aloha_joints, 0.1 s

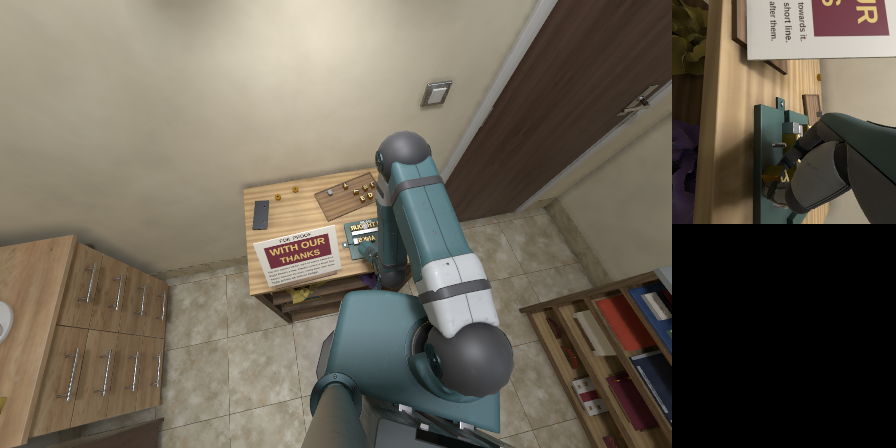R joints -26 76 132 -73 -47, 379 140 28, 45 -27 -85, 47 88 -3, 4, tips 16 33 124, 16 59 125, 6 45 63. Torso joints 879. Base. Head 14 63. Camera 1 188 950, 44 11 -89, 24 -97 0
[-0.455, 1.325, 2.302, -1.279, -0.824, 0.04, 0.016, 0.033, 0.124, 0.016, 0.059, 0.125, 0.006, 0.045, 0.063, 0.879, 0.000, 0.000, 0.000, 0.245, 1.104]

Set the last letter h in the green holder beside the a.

[-0.456, 1.328, 2.299, -1.280, -0.824, 0.00, 0.016, 0.039, 0.122, 0.017, 0.053, 0.123, 0.006, 0.045, 0.063, 0.879, 0.000, 0.000, 0.000, 0.243, 1.103]
